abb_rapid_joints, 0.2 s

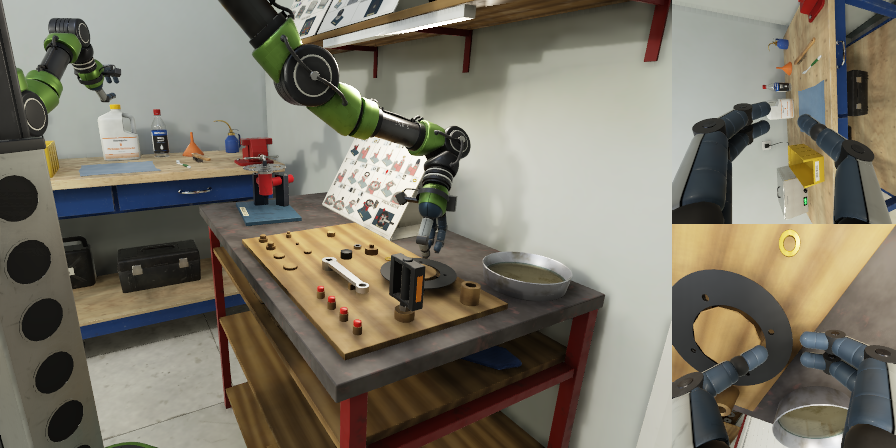R joints 52 34 39 -28 -106 -41, 346 -644 896, -5 1 -100, 98 -17 -5, 32, tips 0 -25 130, 12 24 131, -12 24 131. L joints 20 8 124 0 -99 0, 610 411 1242, 90 33 -30, -29 -10 -95, 30, tips 0 24 145, 12 -23 146, -12 -23 146. Torso joints 802. Base. Camera -504 -705 1223, 91 29 -30, 31 -95 1
T_ROB_R: MoveAbsJ [51.7,33.7,39.2,-27.9,-105.7,-41.4], vmax, fine, tool0;
T_ROB_R: g_MoveTo 31.5;
T_ROB_R: Set_thumb [0.0,-24.9,129.8];
T_ROB_R: Set_index [11.5,24.0,131.2];
T_ROB_R: Set_middle [-11.5,23.5,130.9];
T_ROB_L: MoveAbsJ [20.0,7.9,123.7,-0.1,-99.3,-0.2], vmax, fine, tool0;
T_ROB_L: g_MoveTo 29.7;
T_ROB_L: Set_thumb [0.0,24.0,145.5];
T_ROB_L: Set_index [11.5,-22.9,146.1];
T_ROB_L: Set_middle [-11.5,-22.9,146.1];
Set_torso [802.3];
Set_base [0.0,0.0,0.0];

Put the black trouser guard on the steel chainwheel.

T_ROB_R: MoveAbsJ [52.2,34.9,36.6,-27.3,-104.6,-39.8], vmax, fine, tool0;
T_ROB_R: g_MoveTo 31.0;
T_ROB_R: Set_thumb [0.0,-24.8,129.9];
T_ROB_R: Set_index [11.5,24.1,131.1];
T_ROB_R: Set_middle [-11.5,23.6,130.8];
T_ROB_L: g_MoveTo 30.2;
T_ROB_L: Set_thumb [0.0,23.6,145.4];
T_ROB_L: Set_index [11.5,-23.2,146.2];
T_ROB_L: Set_middle [-11.5,-23.2,146.2];
Set_base [-0.1,-0.1,0.0];
